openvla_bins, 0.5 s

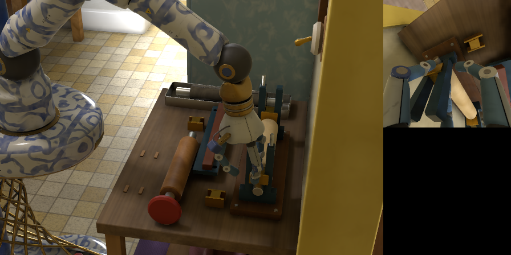R 117 89 1222, 16 84 52, -35 -44 82, 45, tips 0 -32 147, 22 13 145, -29 16 147. Base. Camera 840, 0 -84 -55

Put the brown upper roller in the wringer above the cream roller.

120 106 118 130 137 136 110 128 122 128 135 132 128 124 131 128 128 128 128
